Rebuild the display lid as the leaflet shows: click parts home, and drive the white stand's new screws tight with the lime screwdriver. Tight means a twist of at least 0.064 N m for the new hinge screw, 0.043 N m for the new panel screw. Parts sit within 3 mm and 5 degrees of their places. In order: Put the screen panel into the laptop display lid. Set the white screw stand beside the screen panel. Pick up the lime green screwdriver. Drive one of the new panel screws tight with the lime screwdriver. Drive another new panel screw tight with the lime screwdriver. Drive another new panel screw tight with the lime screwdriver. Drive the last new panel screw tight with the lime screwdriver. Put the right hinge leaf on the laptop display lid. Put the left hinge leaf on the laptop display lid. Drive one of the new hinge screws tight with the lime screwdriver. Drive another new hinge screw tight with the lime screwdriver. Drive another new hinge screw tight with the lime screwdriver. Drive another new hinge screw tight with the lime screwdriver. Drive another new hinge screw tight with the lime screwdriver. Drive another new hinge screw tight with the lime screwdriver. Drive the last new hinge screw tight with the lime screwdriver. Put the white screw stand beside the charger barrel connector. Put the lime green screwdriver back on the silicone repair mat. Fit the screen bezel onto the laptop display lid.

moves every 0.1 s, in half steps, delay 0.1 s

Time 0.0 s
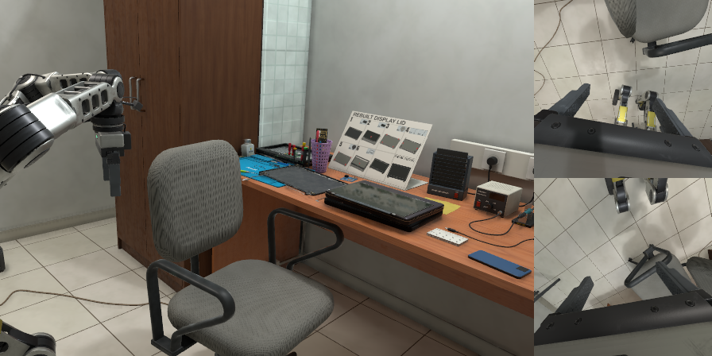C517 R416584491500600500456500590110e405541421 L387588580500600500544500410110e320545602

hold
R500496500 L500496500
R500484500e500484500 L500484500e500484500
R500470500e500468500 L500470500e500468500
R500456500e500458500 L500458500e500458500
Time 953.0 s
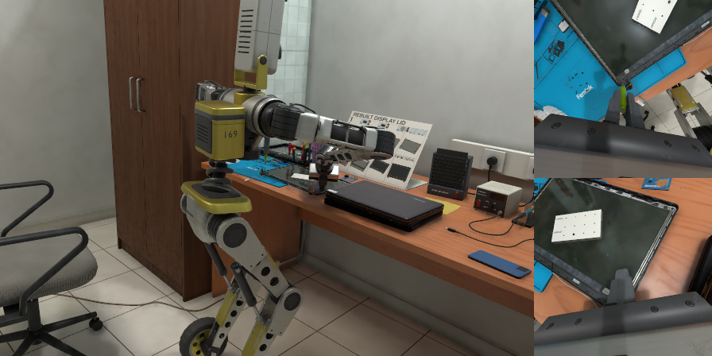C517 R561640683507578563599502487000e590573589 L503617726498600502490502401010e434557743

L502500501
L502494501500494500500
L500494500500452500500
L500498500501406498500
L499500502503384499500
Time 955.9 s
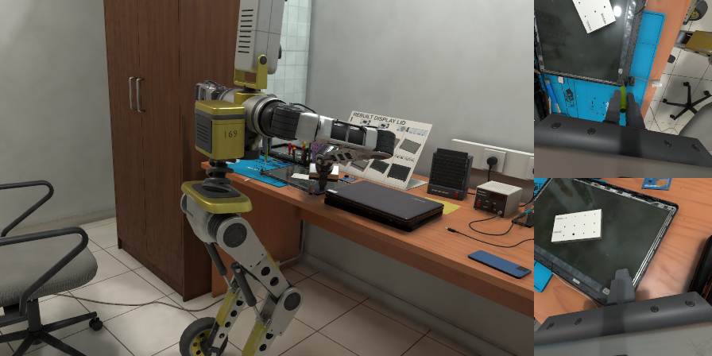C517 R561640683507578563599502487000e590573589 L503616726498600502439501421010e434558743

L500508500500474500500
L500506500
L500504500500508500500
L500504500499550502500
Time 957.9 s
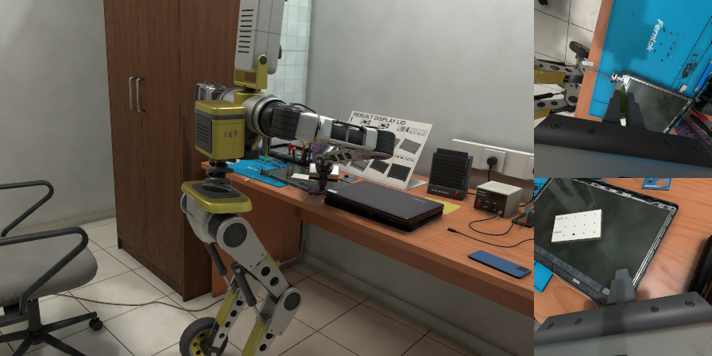C517 R561640683507578563599502487000e590573589 L503617726498600502578500562010e434558743

L500504500497622503500
L500504500497624503500
L502504501497624503500
L502504501497622503500
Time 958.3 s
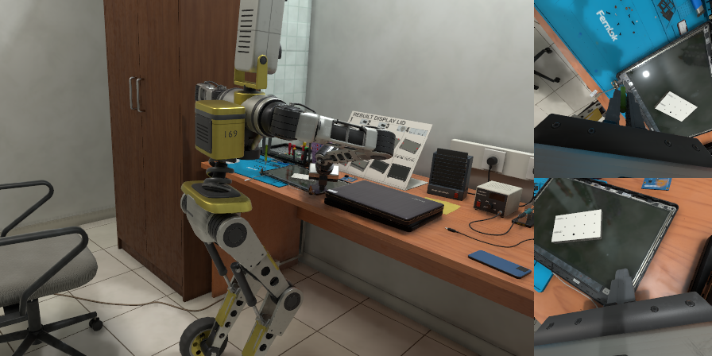C517 R561640683507578563599502487000e590573589 L503617726498600502597502477010e434558743

Re499504502 L500504500497622503500e500494500
L500504500497622503500
L500504500497622503500
L500504500497622503500
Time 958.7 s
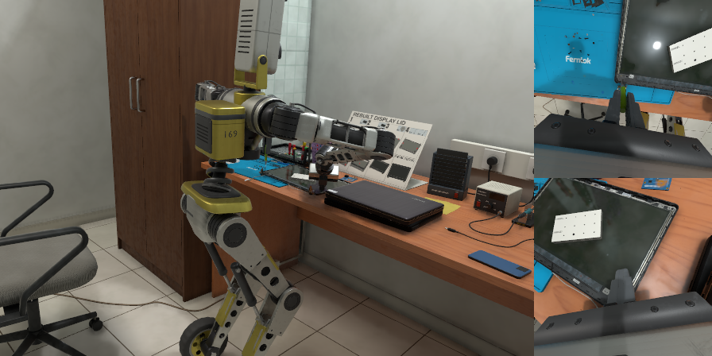C517 R561640683507578563599502487000e590573589 L503617726498600502543503410010e434558743

L500504500497614501500
L500504500497572501500
L500504500499528502500
hold
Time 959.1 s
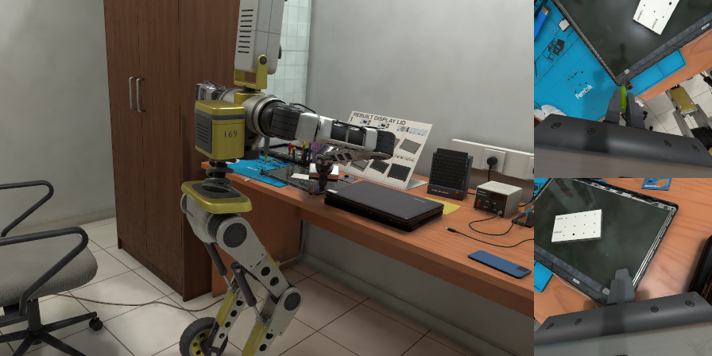C517 R561640683507578563599502487000e590573589 L503617726498600502489502401010e434558743

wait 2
L499500502
L499496502500492500500
L500494500501450498500
L500496500501406498500
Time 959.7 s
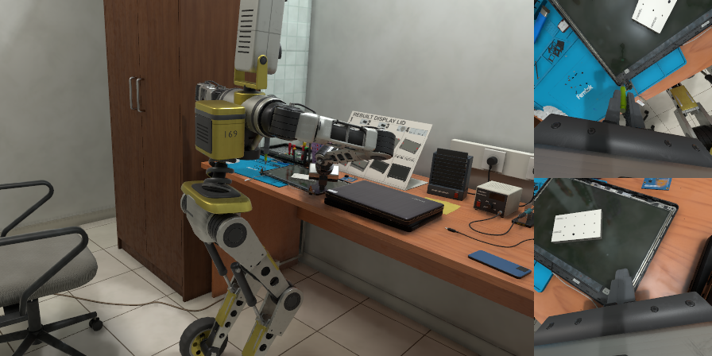C517 R561640683507578563599502487000e590573589 L503617726498600502496502400010e434558743

L499500502503384499500
L501500503503380499500
L502500501503380497500
L500500500503380497500
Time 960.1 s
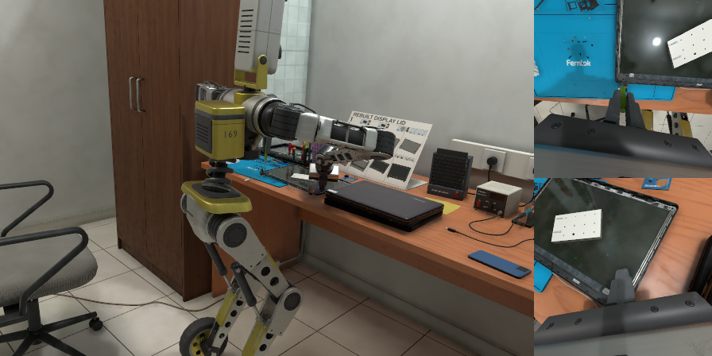C517 R561640683507578563599502487000e590573589 L503616726498600502572503431010e434558743

Re499504502 L498502499501380496500e496494499
L498500499501378496500
L500498500503378499500
L498502499503380499500
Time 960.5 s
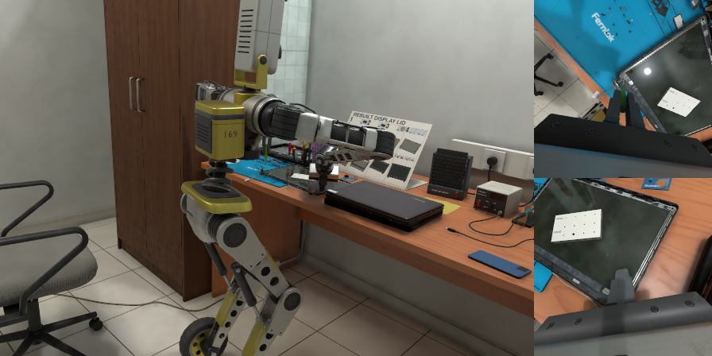C517 R561640683507578563599502487000e589574589 L503616726499600502599501514010e434557743

L500502500503380499500
L500500500501380496500
L500500500503380497500
L500500500503380499500
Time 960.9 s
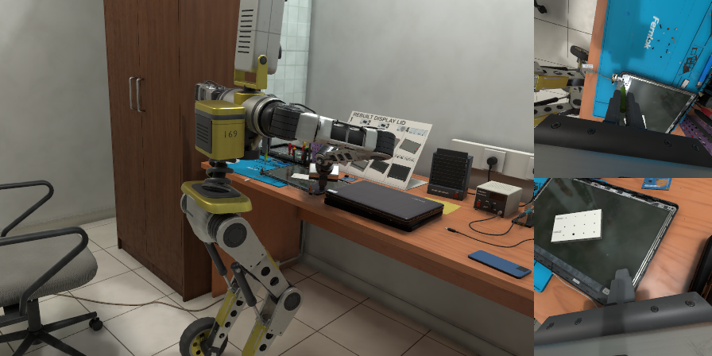C517 R561640683507578563599502487000e589574589 L503616726499600502551499586010e433558743

L500500500503380499500
L501500498503378499500
L501500498503378497500
L503500499503380497500
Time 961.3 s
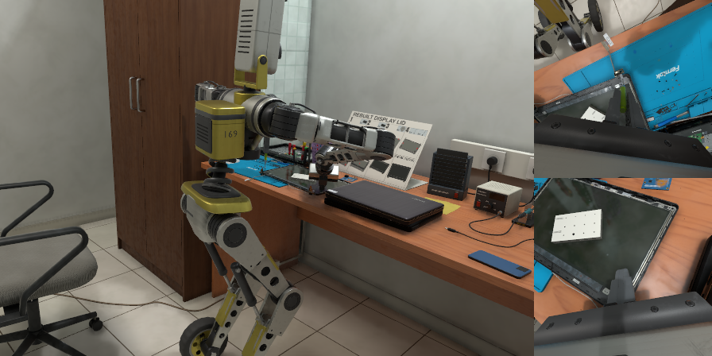C517 R561640683507578563599502487000e589574589 L502616726498600502464497593010e434558743

Re499504502 L502502501501380498500e500494500
L502502501501380498500
L502500501503380497500
L500500500503380499500
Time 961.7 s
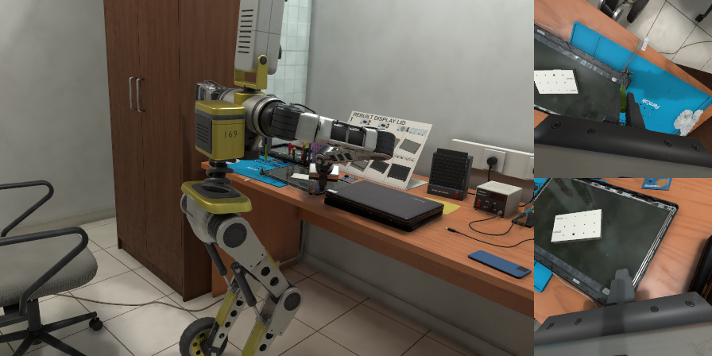C517 R561640683507578563599502487000e589574589 L503617726498600501405498530010e434558743

L500500500503378499500
L502500501503378499500
L502500501503380499500
L501502503501388498500
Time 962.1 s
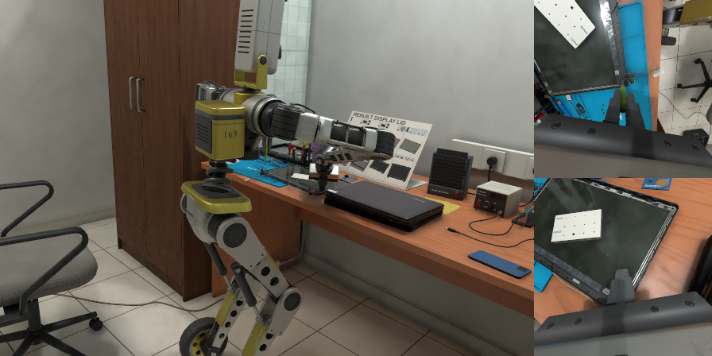C517 R561640683507578563599502487000e589574589 L503616726498600502417500444010e434558743

L501506503501430498500
L500508500500474500500
L500506500
L500504500500508500500
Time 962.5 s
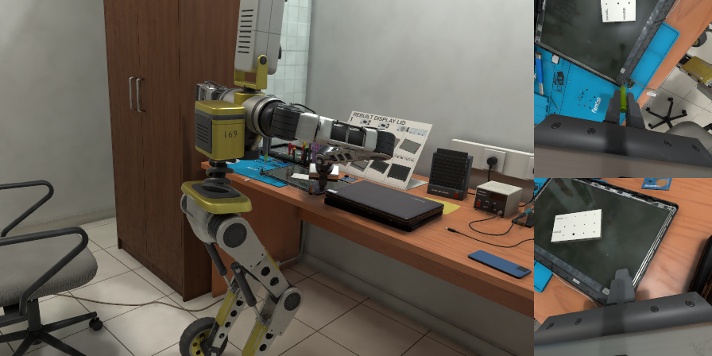C517 R561640683507578563599502487000e589574589 L503617726498600502448500414010e434558743

L500504500500550500500
L498504499497596501500
L500504500497618503500
Re499504502 L500504500497622503500e500494500
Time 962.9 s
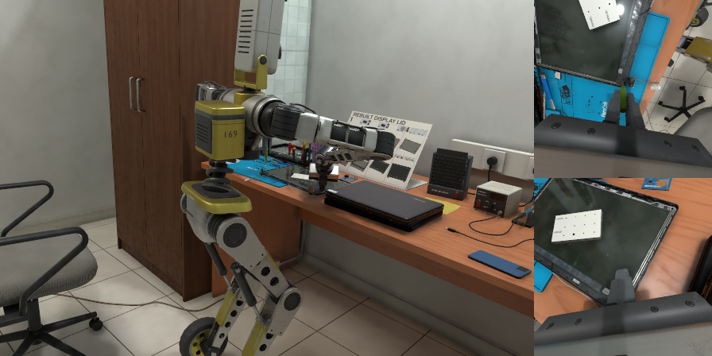C517 R561640683507578563599502487000e589574589 L503617726498600502415499447010e434558743

L498504499497622501500
L497504501497622501500
L497504501497622501500
L499504502497622503500
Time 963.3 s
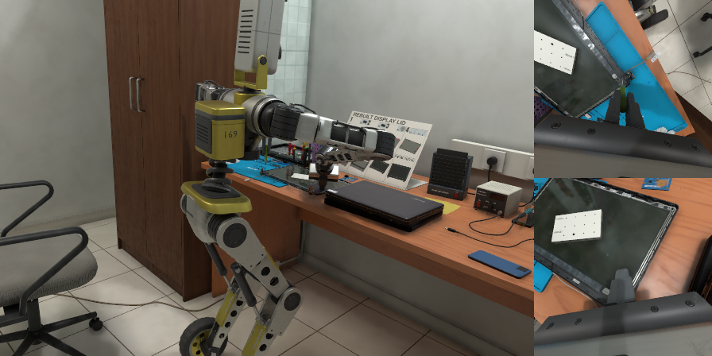C517 R561640683507578563599502487000e589574589 L503617726498600502406498533010e434558743

L499504502499624504500
L499504502499624502500
L499504502497622501500
L499504502497622501500
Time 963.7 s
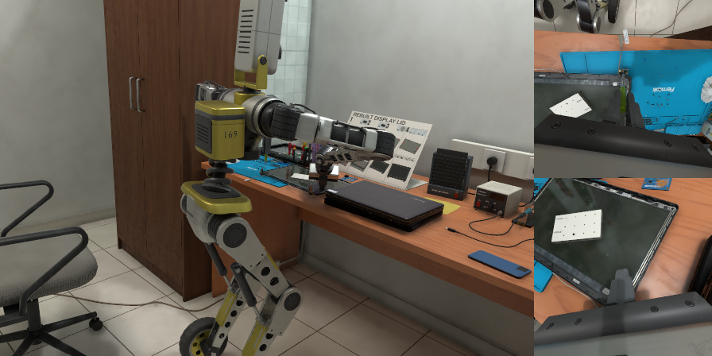C517 R561640683507578563599502487000e589574589 L502617726498600502467498594010e434558743

L501504503497622501500
L501504503497622501500
L502504501497624501500
L502504501497624501500e502494501
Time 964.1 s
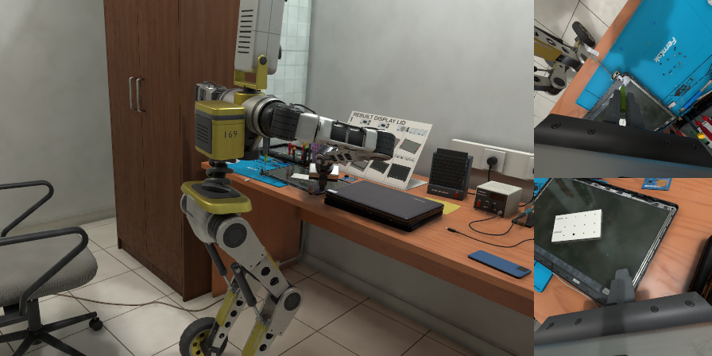C517 R561640683507578563599502487000e589574589 L502617726498600502563500578010e434558743

L502504501497622501500
L502506501497622501500
L502504501497622503500
L502504501497622503500
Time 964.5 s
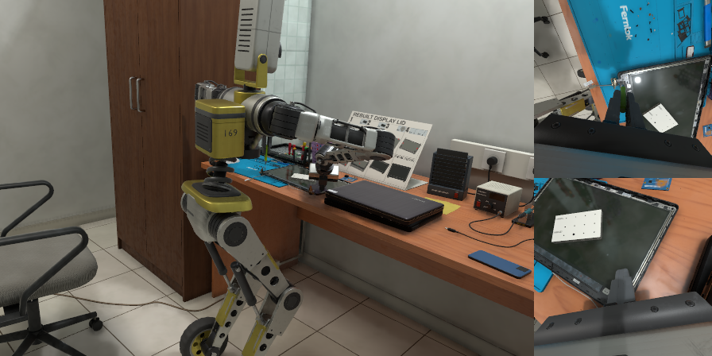C517 R561640683507578563599502487000e589574589 L503617726498600502599501510010e434558743

L502506501497622503500
L500504500497622501500
L500504500497622501500
L500504500497622501500
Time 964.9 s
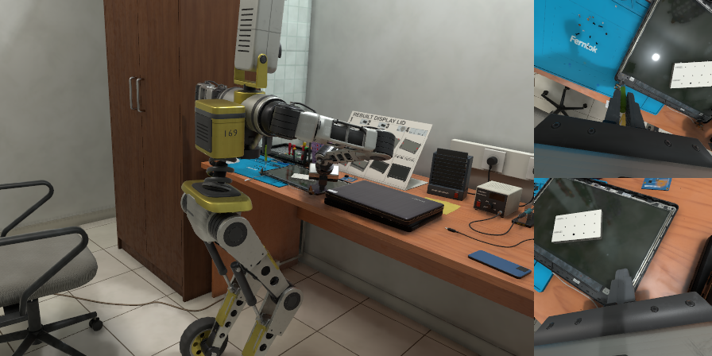C517 R561640683507578563599502487000e589574589 L503617726498600502570502428010e434558743

L502506501497622503500
L502506501497612503500
L500504500499572502500
hold
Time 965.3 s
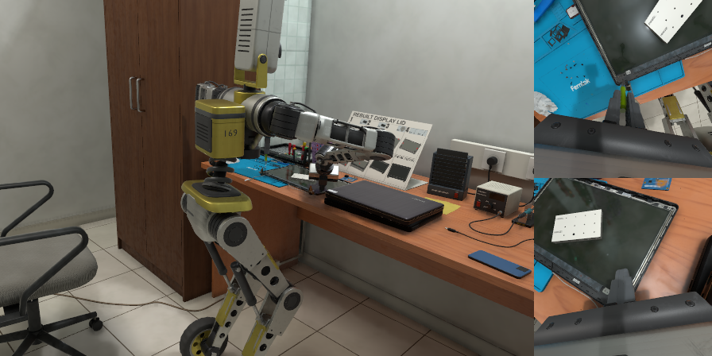C517 R560640683507578563599502487000e589574589 L503617726498600501494501400010e435558743

hold
hold
L499500502500490500500
L499496502500474500500
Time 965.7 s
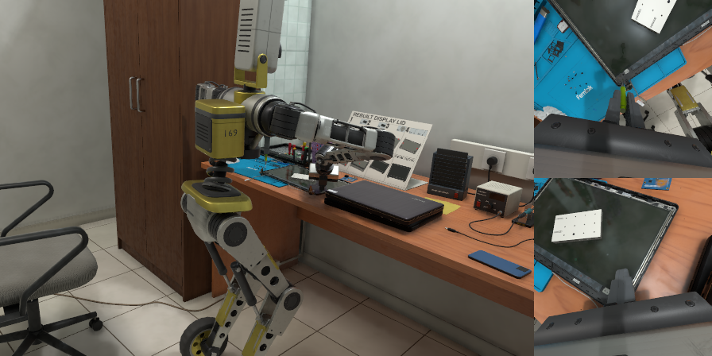C517 R560640683507578563599502487000e589574589 L503617726498600502490502401010e434558743

L501494503501444498500
L502496501501418498500
L500500500503398499500
L499500502503386499500
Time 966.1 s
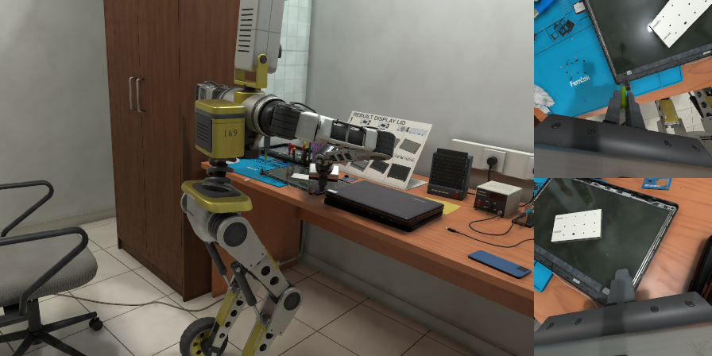C517 R560640683507578563599502487000e589574589 L503617726498600502536502407010e434558743

L499500502503380497500
L499500502503380497500
L500500500503380497500
L500500500501380496500
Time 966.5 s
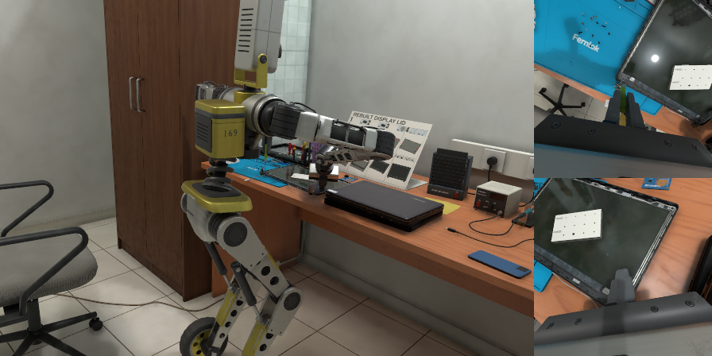C517 R560640683507578563599502487000e589574589 L503617726498600502595503469010e434559743

L500500500501380498500
L500500500501378498500
L500502500503378499500
L498504499503388499500
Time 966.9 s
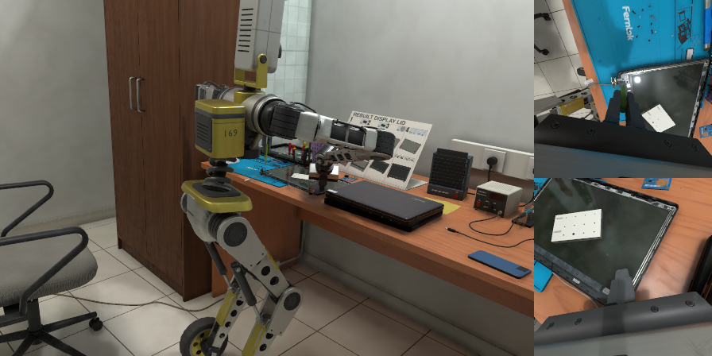C517 R560640683507578563599502487000e589574589 L503616726498600501583501556010e434559743

L500506500503430499500
L500506500
L500506500500496500500
L500504500500508500500
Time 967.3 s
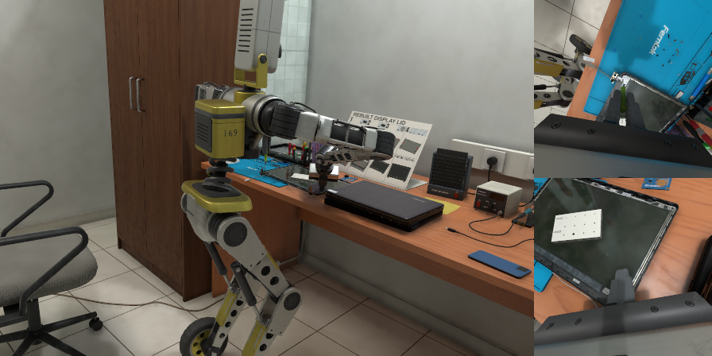C517 R560640683507578563599502487000e589574589 L502617726498600502553499585010e434559743

L502504501497550501500
L502504501497596501500
L500504500497618501500e501494503
L500504500497622503500
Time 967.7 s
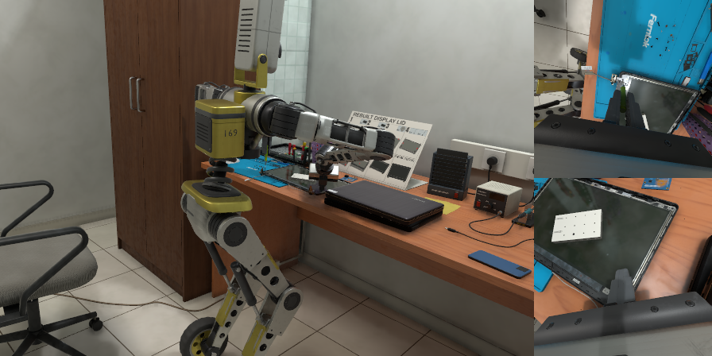C517 R560640683507578563599502487000e589574589 L503617726499600502585500552010e434559743

L501506503497622503500
L500506500497620503500
L500504500497620501500
L502504501497622501500
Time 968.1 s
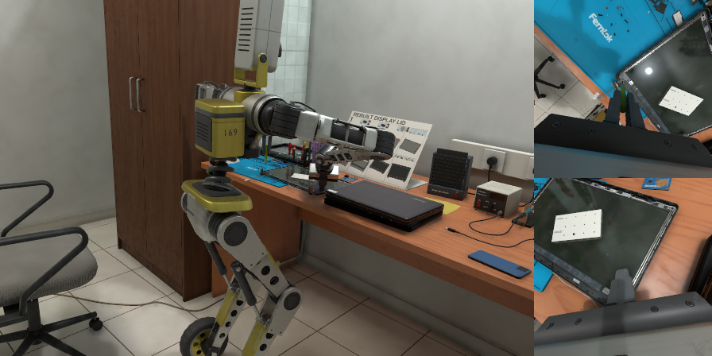C517 R560640683507578563599502487000e589574589 L503617726498600502594502466010e434558743

L502506501499622504500
L500506500499622504500
L500504500497622501500
L500504500497614501500
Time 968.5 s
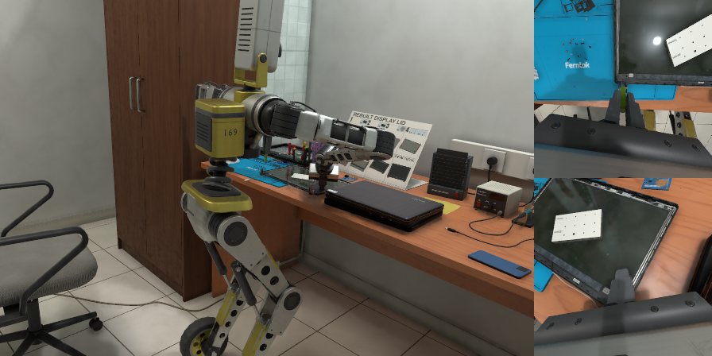C517 R560640683507578563599502487000e589574589 L503617726498600502532503405010e434559743

L500506500499572502500
hold
hold
L501504503498502499500
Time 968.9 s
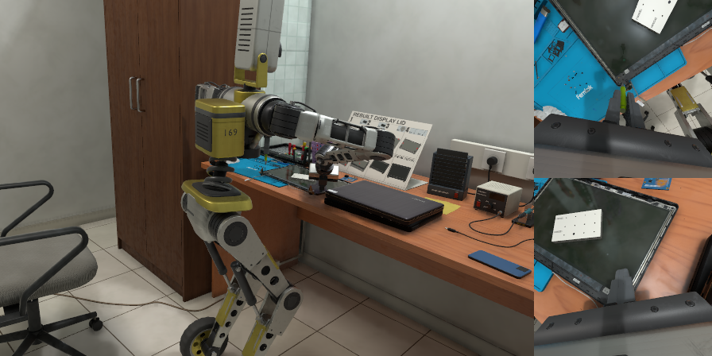C517 R560640683507578563599502487000e589574589 L503617726498600502490502401010e434559743

hold
L500504500500500500500
hold
hold
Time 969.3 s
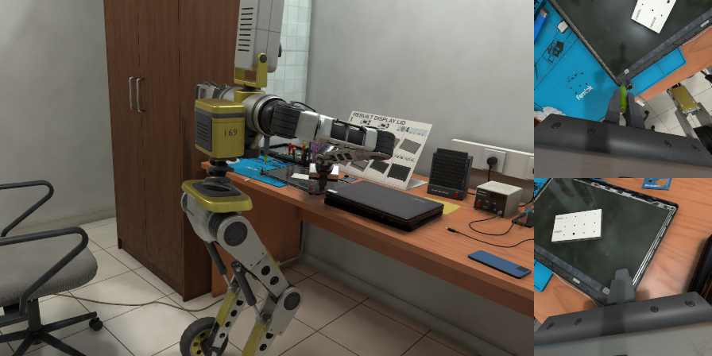C517 R560640683507578563599502487000e589574589 L503617726498600502489502401010e434559743

L502498501500488500500
L502492501500480500500
L502490501500484500500
hold
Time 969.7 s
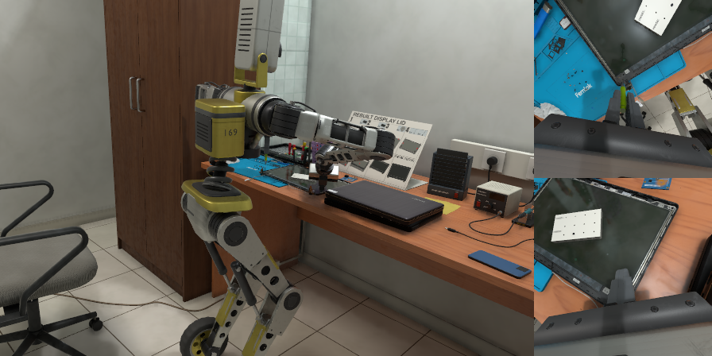C517 R560640683507578562599502487000e589574589 L503616726498600502497502400010e434559743

hold
hold
L499504502500510500500
hold
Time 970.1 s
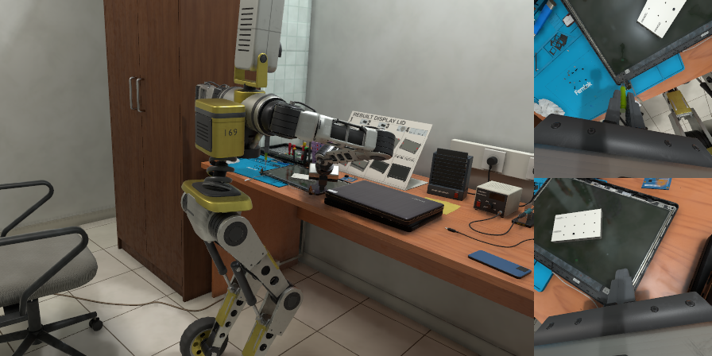C517 R560640683507578562599502487000e589574589 L503616726498600502498502400010e434559743

L499504502500464500500
L499502502501412498500
L499500502503386499500
L499500502503380499500
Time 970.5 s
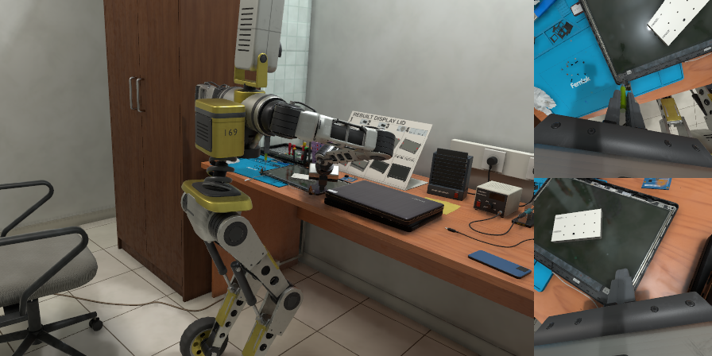C517 R560640683507578562599502487000e589574589 L503617726498600502536502407010e434559743

L500500500503380497500
L500500500503380497500
L500500500501380496500
L500502500501380498500
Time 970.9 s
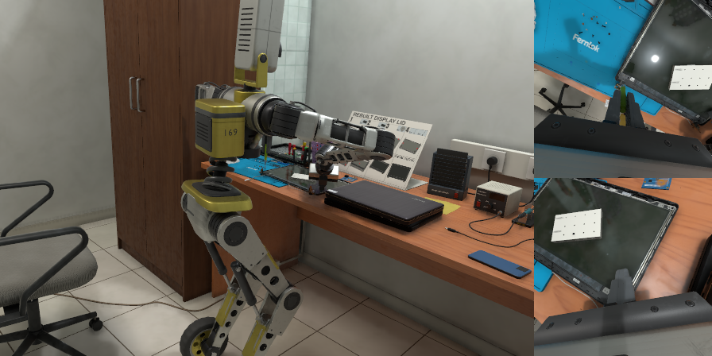C517 R560640683507578562599502487000e589574589 L503616726498600502595502470010e434559743

L500502500501380498500
L500500500503380499500
L497500501503378497500
L500502500503388497500
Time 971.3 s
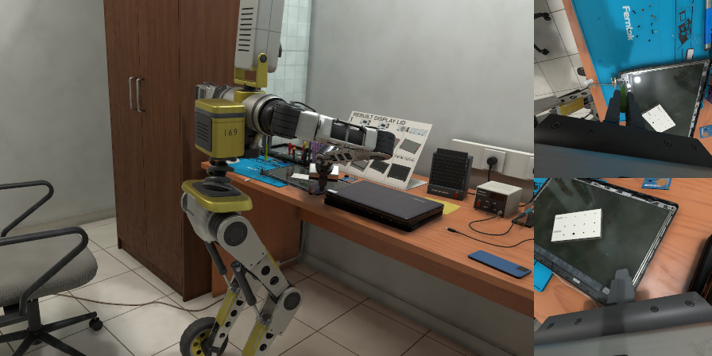C517 R560640683507578562599502487000e589574589 L503617726498600502583501556010e433559743

L500506500501430498500
L500508500500474500500
L500508500
L500506500500506500500
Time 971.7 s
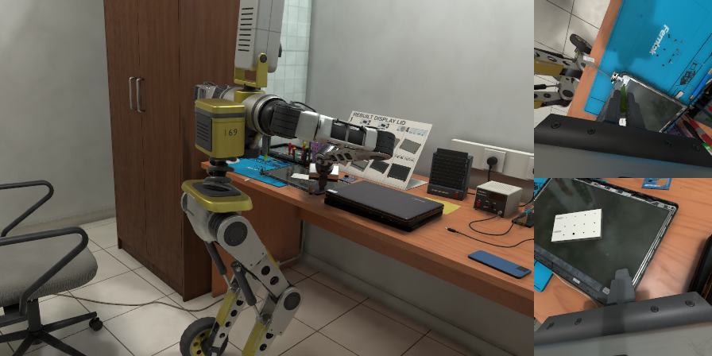C517 R560640683507578563599502487000e589574589 L502617726499600502552499585010e433559743

L500506500499542502500
L501506503499580502500
L501506503497598503500
L501506503497602503500
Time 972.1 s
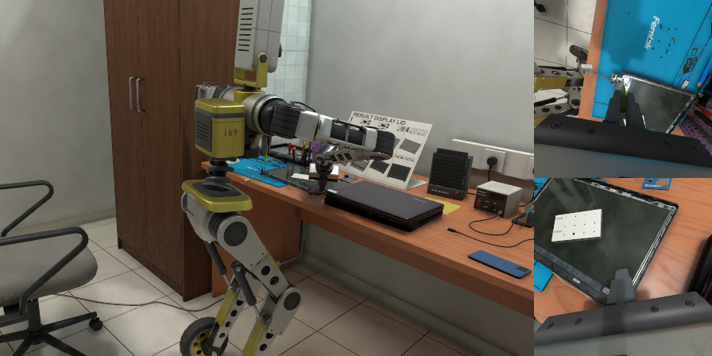C517 R560640683507578563599502487000e589574589 L502617726498600502580500560010e434560743

L500506500497602501500
L500506500497602501500e501494503
L500506500497602501500
L502506501499596502500
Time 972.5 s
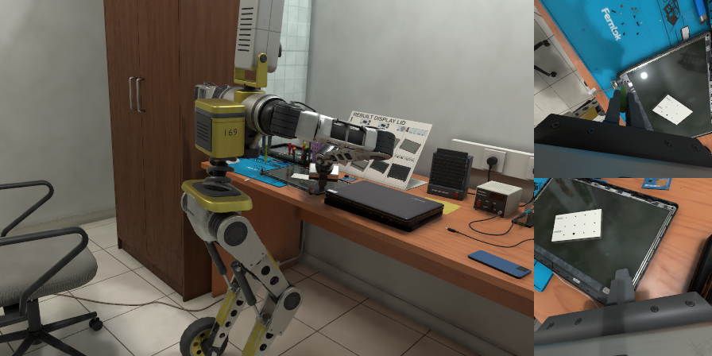C517 R560640683507578563599502487000e589573589 L503617726499600502599502489010e433559743

L499506502499560502500
L499506502499522502500
hold
hold
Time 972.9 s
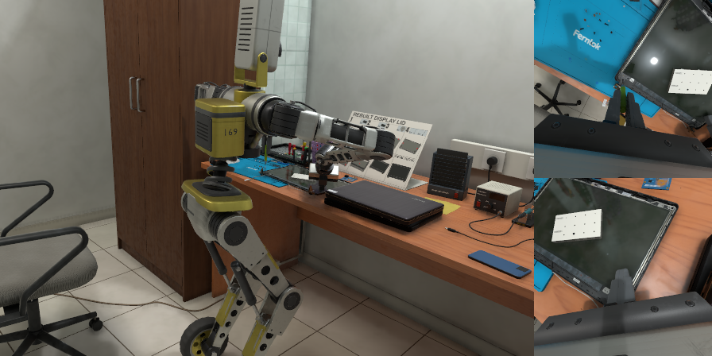C517 R560640683507578563599502487000e589573589 L503617726499600502589502455010e434559743

L500506500499546502500
L502506501499584502500
L502506501499562502500
L499506502499524502500
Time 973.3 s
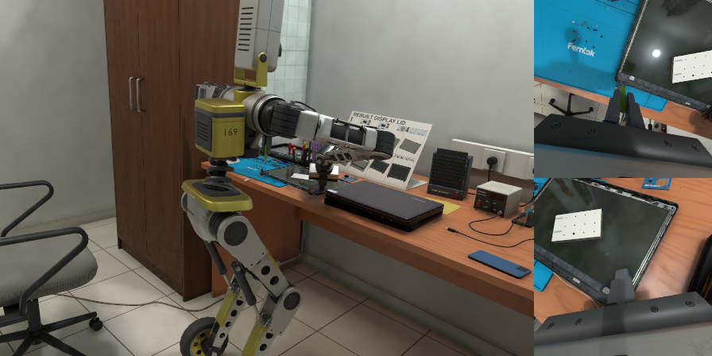C517 R560640683507578563599502487000e589573589 L503617726498600502567503426010e434559743

L499506502
hold
L499506502500506500500
L500506500500544500500
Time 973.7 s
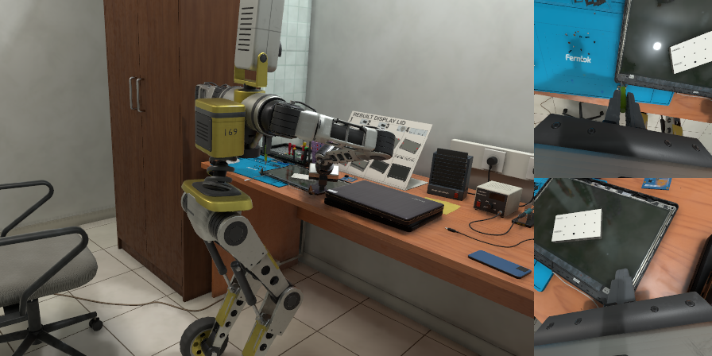C517 R560640683507578563599502487000e589573589 L503617726498600502563503423010e434559743

L500506500499578502500
L500506500499560502500
hold
hold
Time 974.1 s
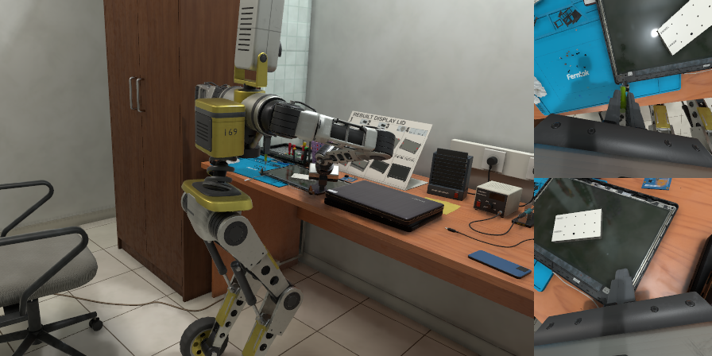C517 R560640683507578563599502487000e589573589 L503617726498600502529503404010e434559743

hold
L501506503497546501500
L501506503497582501500
L500506500499562502500
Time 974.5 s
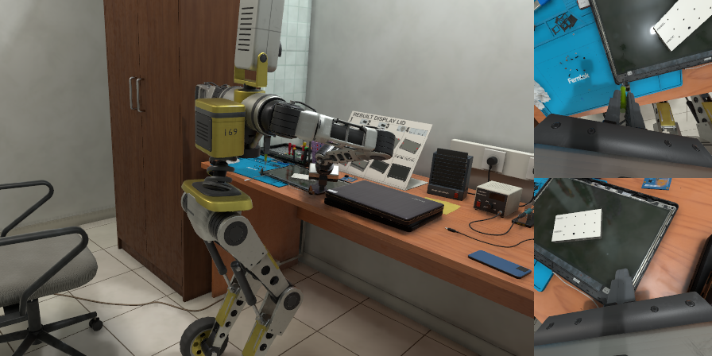C517 R560640683507578563599502487000e589573589 L503617726498600502508502400010e434559743

L500506500500524500500
hold
hold
L500498500500488500500
